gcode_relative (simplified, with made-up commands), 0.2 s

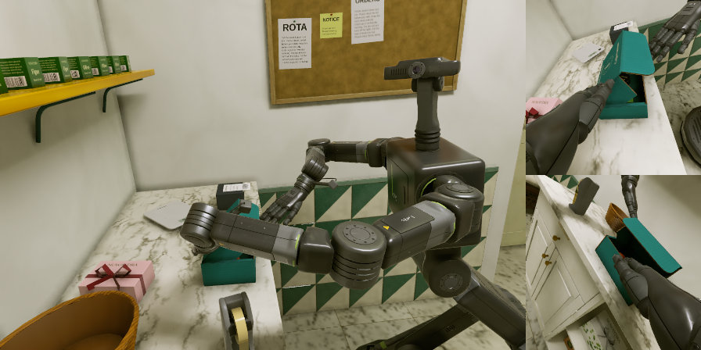R 429 -32 57, 18 14 -97, 72 66 22, 29, tips 55 104 74, 27 142 98, 5 153 102, -18 145 97, -39 120 89. L 580 233 106, -28 -13 -95, -48 88 3, 30, tips 56 -104 74, 27 -143 97, 5 -154 102, -18 -145 98, -40 -123 85. Base. Camera 420 964 608, 7 -94 -34, -100 -5 -7

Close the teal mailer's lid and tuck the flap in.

T1 G91 G1 X-14.2 Y8.7 Z23.4 A-3.2 B4.0 C0.2 S29.3
T2 G91 G1 X0.0 Y-0.6 Z0.1 A0.0 B0.0 C0.0 S28.3
T2 M100 (index) -0.8 0.5 -0.4
